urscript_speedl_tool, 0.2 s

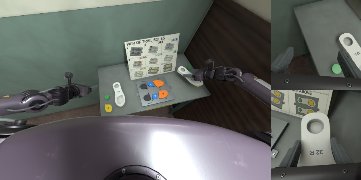R 410 569 437, -46 67 58, 78 0 63, 57. L -304 517 296, 16 72 68, 98 -1 -22, 86. Base. Camera 1533, 0 89 45, 100 0 0

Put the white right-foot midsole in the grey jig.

speedl(in_tool([-0.056, -0.233, -0.079, 0.65, -0.01, -0.61]), a=5) # right
rq_move(131) # right
speedl(in_tool([0.000, 0.000, 0.000, 0.00, 0.00, 0.00]), a=5) # left
rq_move(55) # left
set_base([0.000, 0.000, 0.00])
